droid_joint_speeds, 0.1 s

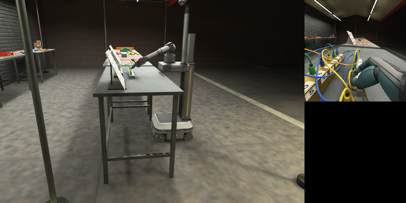R joints -81 82 -63 84 6 58 157, 518 144 883, 66 -27 -70, -23 -96 16, 0, tips 16 32 104, 14 48 105, 6 36 57. Torso joints 574. Base. Camera 610 2263 1203, -15 -94 -31, -99 15 2

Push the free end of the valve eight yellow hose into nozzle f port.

[0.00, -0.01, -0.01, 0.00, 0.00, 0.01, -0.01, 0.91, -0.002, -0.028, 0.005, -0.005, 0.030, 0.001, 0.000, 0.000, 0.010, 0.000, 0.000, 0.000, 0.00]
